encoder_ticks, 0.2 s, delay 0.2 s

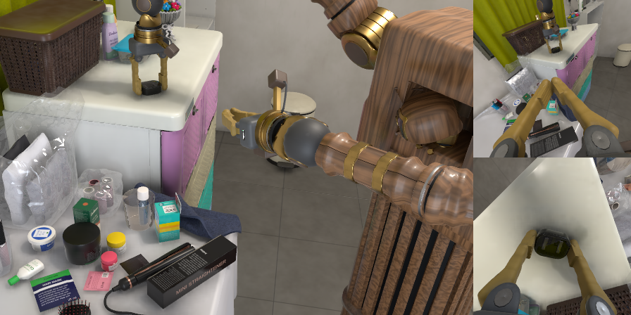R joints 150 41 -36 82 -12 -50 -129, 351 -639 244, -1 0 -100, 100 -8 -1, 52. L joints 91 8 84 92 -40 -13 -53, 406 -238 347, -8 -96 -26, -100 8 0, 0. Torso joints 438. Camera 915 388 759, -55 -65 -52, -79 61 7
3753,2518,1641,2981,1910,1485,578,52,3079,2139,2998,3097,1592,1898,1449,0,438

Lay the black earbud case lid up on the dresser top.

3741,2524,1647,2979,1910,1493,578,40,3078,2137,2999,3093,1592,1895,1449,0,438
